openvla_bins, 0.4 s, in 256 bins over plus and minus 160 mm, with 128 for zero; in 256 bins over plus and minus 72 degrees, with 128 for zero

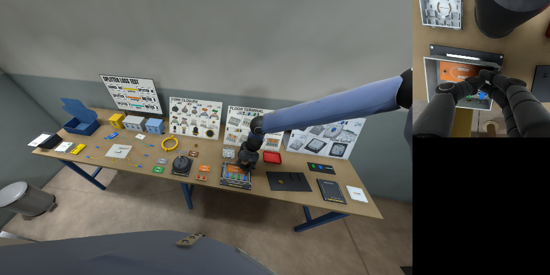R 243 195 880, 1 68 73, 99 8 -9, 0, tips 0 -3 172, 15 4 175, -15 6 176. Base. Camera 851, 0 -67 -74

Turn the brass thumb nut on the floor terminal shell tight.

128 127 129 129 180 184 0 128 129 128 128 128 128 128 128 128 128 128 128
